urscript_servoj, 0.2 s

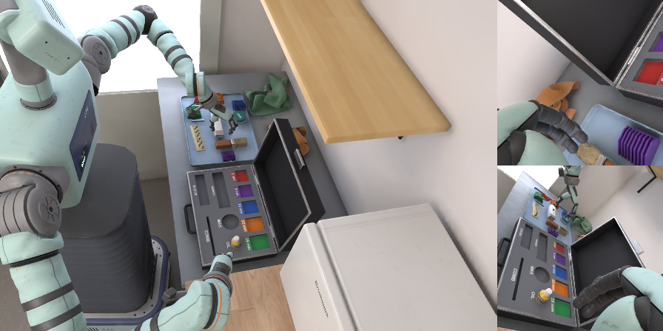R joints 25 55 6 110 129 -111 0, 420 -291 242, 3 10 -99, 35 93 11, 50, tips 13 8 105, 18 70 106, 3 71 105. L joints 37 79 -52 126 56 -65 81, 429 282 108, -1 -1 -100, -99 10 1, 48, tips 13 -9 104, 18 -69 105, 3 -69 105. Torso joints 289. Base. Camera 381 -592 1061, 11 60 -79, 99 -3 12
servoj([0.4322, 0.9522, 0.1022, 1.9184, 2.2583, -1.9359, -0.0059]) # right
rq_move(98) # right
set_thumb([0.013, 0.008, 0.105]) # right
set_index([0.018, 0.070, 0.106]) # right
set_middle([0.003, 0.071, 0.105]) # right
servoj([0.6381, 1.3743, -0.9113, 2.1907, 0.9812, -1.1384, 1.4119]) # left
rq_move(105) # left
set_thumb([0.013, -0.009, 0.104]) # left
set_index([0.018, -0.069, 0.105]) # left
set_middle([0.003, -0.069, 0.105]) # left
set_torso([0.289])
set_base([0.000, 0.000, 0.0000])

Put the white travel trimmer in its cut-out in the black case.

servoj([0.4331, 0.9523, 0.1011, 1.9176, 2.2576, -1.9364, -0.0058]) # right
rq_move(99) # right
set_thumb([0.012, 0.008, 0.105]) # right
servoj([0.5442, 1.4938, -0.8711, 2.1684, 0.9531, -1.0757, 1.5021]) # left
rq_move(104) # left
set_middle([0.003, -0.070, 0.105]) # left
set_base([0.000, 0.000, 0.0001])
